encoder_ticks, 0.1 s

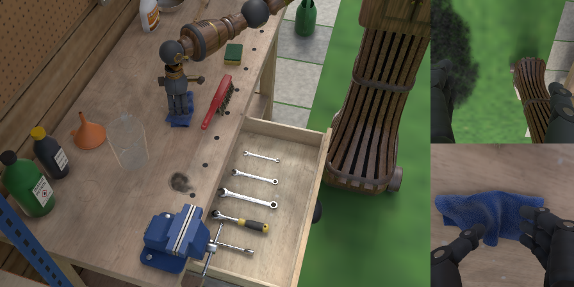R joints 42 47 46 34 -98 -52, 543 -689 209, 1 1 -100, 93 36 1, 47, tips 0 -33 145, 23 32 146, 0 32 147, -23 31 147. L joints -10 141 120 -47 58 -68, 436 370 454, 0 0 -100, 0 -100 0, 126, tips 0 76 145, 23 -74 147, 0 -74 147, -23 -74 147. Torso joints 791. Camera 1517 -176 1350, -58 -23 -78, -32 95 -5
2526,2586,2574,2434,938,1461,47,0,-33,145,23,32,146,0,32,147,-23,31,147,1935,3655,3418,1514,2703,1275,126,0,76,145,23,-74,147,0,-74,147,-23,-74,147,791

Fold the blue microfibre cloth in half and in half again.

2543,2600,2576,2435,916,1453,48,0,-33,145,23,32,146,0,32,146,-23,31,146,1935,3655,3418,1514,2702,1275,126,0,76,145,23,-74,147,0,-74,147,-23,-74,147,791
